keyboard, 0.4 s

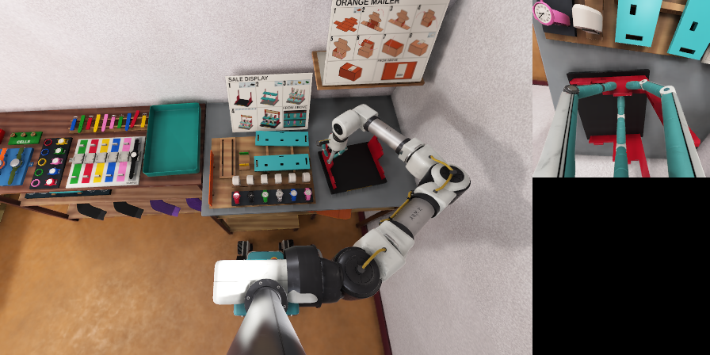R 297 1044 505, 4 100 3, 34 -4 94, 22, tips 0 -17 199, 15 8 200, -15 9 200. Base. Camera 1155, 0 93 36, 100 1 0

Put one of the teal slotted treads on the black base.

> a14 r24 w2 e2 j1 z17 thumb 0 -11 0 index 10 6 0 middle -9 6 0
